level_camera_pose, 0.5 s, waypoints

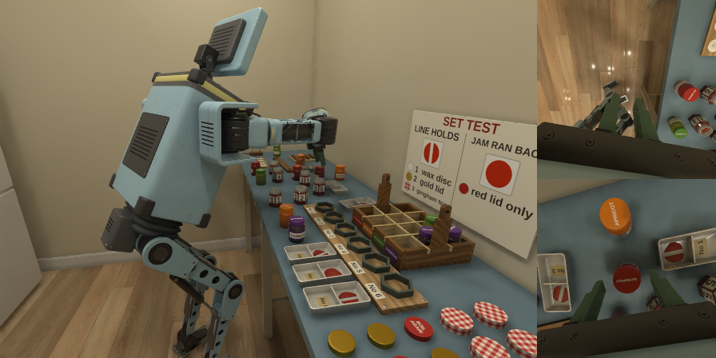R 250 361 1326, 26 97 4, 19 -1 -98, 68. L -272 236 1446, -1 100 0, 100 1 -1, 22. Base. Camera 460, 0 32 95, 100 1 0
R562590582526597504519499402068 L432559611499600500600501499022 B500500500

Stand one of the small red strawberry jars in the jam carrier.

R563598582526597504519499402068
